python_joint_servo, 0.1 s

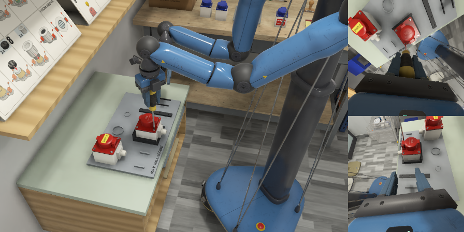R joints 46 -2 107 52 -108 93, 412 -315 163, 43 64 -64, 83 -55 0, 47. L joints -39 41 69 0 -111 133, 530 -145 233, 0 0 -100, -100 -7 0, 30. Torso joints 845. Base. Camera 868 694 1025, -33 -64 -69, -89 46 -1
right.servo_j([0.794, -0.043, 1.859, 0.911, -1.885, 1.632])
right.gripper.move(0.047)
left.servo_j([-0.674, 0.718, 1.209, 0.003, -1.929, 2.319])
left.gripper.move(0.030)
torso.move(0.845)
base.move(0.000, 0.000, 0.000)

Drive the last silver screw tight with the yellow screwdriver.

left.servo_j([-0.673, 0.714, 1.204, 0.004, -1.920, 2.480])
left.gripper.move(0.000)
